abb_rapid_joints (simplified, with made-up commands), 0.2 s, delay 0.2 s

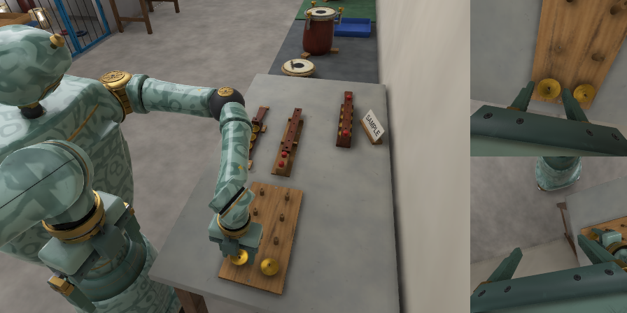R joints 141 45 -99 116 -97 117 -149, 410 -182 272, 0 0 -100, 0 100 0, 110. L joints 101 13 -95 84 121 -102 17, 528 21 44, 0 1 -100, 100 6 0, 55. Torso joints 234. Base. Camera 706 -316 713, -32 66 -68, 92 37 -7
T_ROB_R: MoveAbsJ [141.4,45.0,-99.0,115.7,-96.8,117.2,-149.3], v10, fine, tool0;
T_ROB_R: g_MoveTo 110.0;
T_ROB_L: MoveAbsJ [101.3,12.5,-95.4,83.9,121.1,-102.2,16.6], v10, fine, tool0;
T_ROB_L: g_MoveTo 54.9;
Set_torso [233.7];
Set_base [0.0,0.0,0.0];

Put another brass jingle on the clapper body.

T_ROB_L: MoveAbsJ [101.1,12.7,-95.5,84.2,120.5,-101.8,16.7], v10, fine, tool0;
Set_base [0.1,0.1,0.0];
